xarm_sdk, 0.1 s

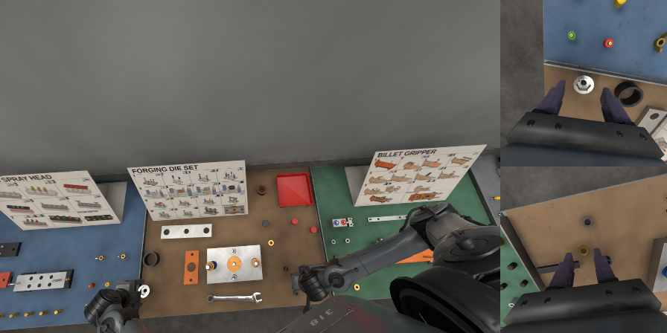R 36 -153 42, 0 0 -100, 42 91 0, 38. L 284 402 68, 0 0 -100, 91 -42 0, 67. Base. Head -29 69. Camera 209 -27 996, 32 -17 -93, -48 -88 0
right.set_servo_cartesian([35.9, -152.9, 41.6, -180.0, 0.2, 155.3])
right.set_gripper_position(342)
left.set_servo_cartesian([284.2, 402.3, 68.4, -180.0, 0.0, 65.2])
left.set_gripper_position(602)
base.move(0.0, 0.0, 0.0)
head.move(-28.7, 68.6)

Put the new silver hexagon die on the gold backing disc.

right.set_servo_cartesian([35.8, -152.8, 41.7, -180.0, 0.1, 155.3])
left.set_servo_cartesian([283.9, 401.9, 62.4, -180.0, 0.0, 65.4])
base.move(0.1, 0.0, 0.0)
